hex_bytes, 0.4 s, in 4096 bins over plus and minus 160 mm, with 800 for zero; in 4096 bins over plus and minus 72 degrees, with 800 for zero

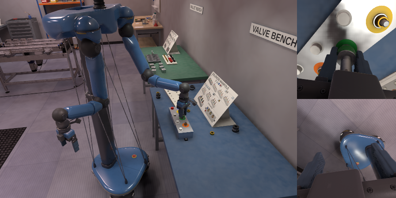R -480 806 830, 0 100 0, -88 0 48, 94. L 227 865 1194, 0 100 0, 75 0 66, 35. Base. Camera 959, -2 52 86, 100 3 0

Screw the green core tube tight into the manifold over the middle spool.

8008008008008008000008047FE8A9800800800BA0800800800
